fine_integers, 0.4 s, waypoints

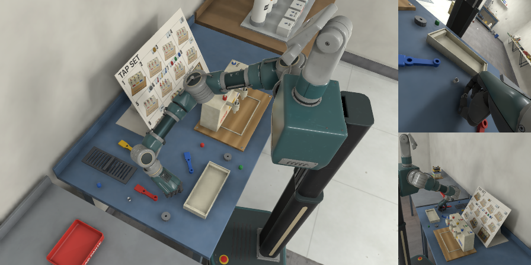R 412 49 798, 0 -1 -100, -94 33 0, 1, tips 18 34 106, 18 57 108, 6 43 67, -10 41 60, -21 40 54. Base. Camera 304 675 2042, 2 -60 -80, -99 -13 7
41196,4893,79843,18103,-25564,139,140,1810,3392,10599,1834,5720,10829,602,4344,6659,-953,4093,5996,-2116,3968,5426,0,0,0

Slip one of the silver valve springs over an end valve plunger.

39217,1563,83436,18114,-25580,41,0,1821,3593,10496,1900,5428,10675,594,4341,6697,-963,4118,5975,-2085,3964,5406,-9,91,-2
